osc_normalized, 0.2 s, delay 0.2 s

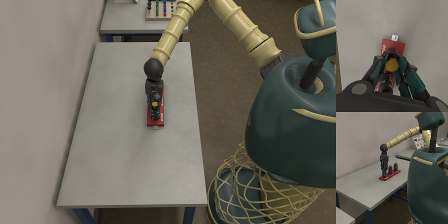R 641 -125 126, 1 1 -100, 100 0 1, 29. Base. Camera 509 769 1153, 5 -64 -77, -100 -8 1

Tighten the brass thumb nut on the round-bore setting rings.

[0.001, 0.003, -0.002, 0.001, 0.009, -0.632, 0.66, 0.000, 0.000, 0.000]
